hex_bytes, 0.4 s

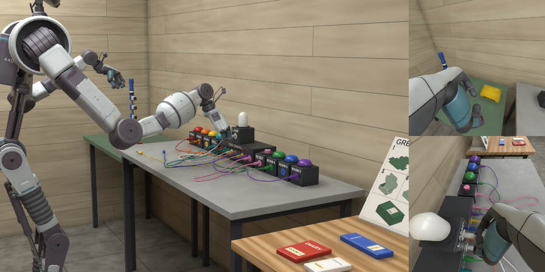R 109 439 2396, 30 80 53, 30 45 -84, 0, tips 22 50 132, 28 65 135, 9 56 78. L -492 249 3012, 43 88 -18, -38 0 -92, 10, tips 24 -37 133, 26 -80 135, 9 -54 93. Base. Camera 553, 0 17 98, 100 1 0

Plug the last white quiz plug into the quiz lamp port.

7BE80E7D8800800800FFB7EC7A18377EA87484880080B81F800800800800800800EB080080080080080080080080080080A7FF803
